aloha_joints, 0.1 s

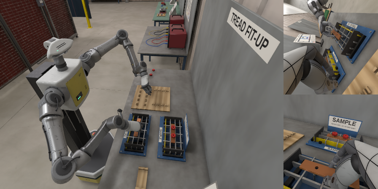R joints 44 62 -64 132 28 -57 97, 566 -121 78, 0 45 -89, 100 2 1, 11, tips 15 31 134, 16 68 135, 7 48 68, -11 47 60. L joints 94 76 -119 119 21 2 25, 619 183 151, 53 -11 -84, 3 99 -11, 6, tips 16 -35 135, 17 -66 135, 6 -47 80, -11 -44 71. Torso joints 747. Base. Camera 730 -753 959, -14 74 -66, 99 17 -3
[1.644, 1.324, -2.080, 2.077, 0.360, 0.037, 0.438, 0.05, 0.016, -0.035, 0.135, 0.017, -0.066, 0.135, 0.006, -0.047, 0.080, -0.011, -0.044, 0.071, 0.763, 1.074, -1.116, 2.295, 0.484, -0.993, 1.684, 0.11, 0.015, 0.031, 0.134, 0.016, 0.068, 0.135, 0.007, 0.048, 0.068, -0.011, 0.047, 0.060, 0.747, 0.000, 0.000, 0.000]

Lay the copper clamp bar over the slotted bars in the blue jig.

[1.643, 1.324, -2.078, 2.079, 0.359, 0.035, 0.438, 0.05, 0.016, -0.035, 0.135, 0.017, -0.065, 0.135, 0.006, -0.047, 0.080, -0.011, -0.044, 0.071, 0.741, 1.039, -1.127, 2.281, 0.442, -0.997, 1.690, 0.00, 0.018, 0.064, 0.121, 0.023, 0.036, 0.120, 0.007, 0.048, 0.068, -0.011, 0.047, 0.060, 0.748, 0.000, 0.000, 0.000]
